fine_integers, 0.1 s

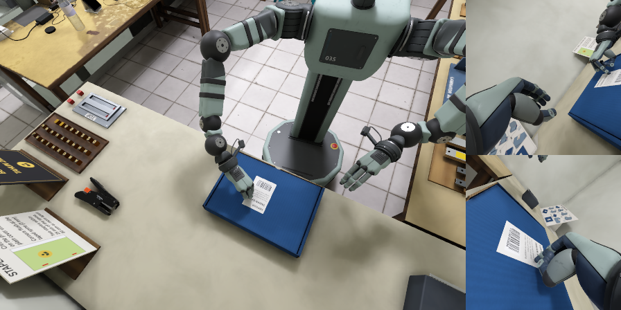R 619 -166 859, 21 31 -93, 51 78 37, 0, tips 18 37 68, 15 40 104, 5 36 62, -8 34 56. L 538 90 984, 57 -36 -74, -62 40 -67, 16, tips 13 -25 104, 18 -54 105, 3 -54 105, -11 -54 102. Base. Camera 866 -82 1606, -43 -22 -87, -35 93 -6
61871,-16572,85892,8528,28556,5517,0,1788,3661,6755,1450,3980,10429,538,3634,6224,-827,3393,5557,53820,8962,98446,-12680,23152,-8912,1626,1261,-2498,10425,1753,-5369,10527,349,-5398,10520,-1056,-5397,10203,0,0,0

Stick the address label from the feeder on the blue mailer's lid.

59201,-16282,85607,8533,28614,5470,0,1822,3681,6775,1502,3574,10273,537,3634,6214,-874,3385,5530,53827,8955,98438,-12685,23150,-8912,1661,1239,-2501,10403,1751,-5358,10525,348,-5444,10516,-1058,-5459,10222,-9,1,1
